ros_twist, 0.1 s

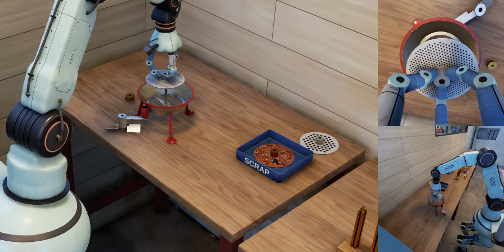R 459 98 180, 0 -1 -100, 25 97 -1, 17, tips 0 -14 146, 15 9 145, -15 9 146. Base. Camera -658 -1165 1102, 58 60 -55, 73 -68 2

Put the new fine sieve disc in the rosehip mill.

twist: {linear: {x: -0.004, y: -0.009, z: -0.010}, angular: {x: 0.00, y: 0.00, z: 0.00}}
gripper: {position: 0.002}
thumb: {thumb_x: 0.000, thumb_y: 0.000, thumb_z: 0.000}
index: {index_x: 0.000, index_y: 0.000, index_z: 0.000}
middle: {middle_x: 0.000, middle_y: 0.000, middle_z: 0.000}
cmd_vel: {linear: {x: 0.000, y: 0.000}, angular: {z: 0.00}}
